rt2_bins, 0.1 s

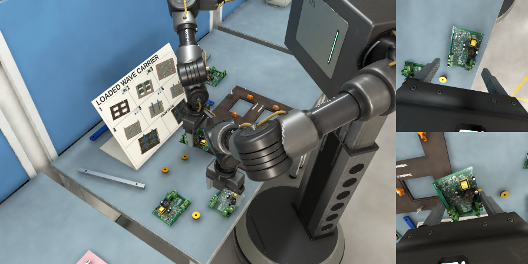R 460 -100 97, 0 0 -100, 71 70 0, 80. L 438 149 72, 0 0 -100, -62 78 0, 98. Base. Camera 684 755 1049, -18 -66 -73, -96 27 -1

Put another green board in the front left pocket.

0 128 128 128 128 128 128 92 128 128 117 128 128 128 28 128 128 128
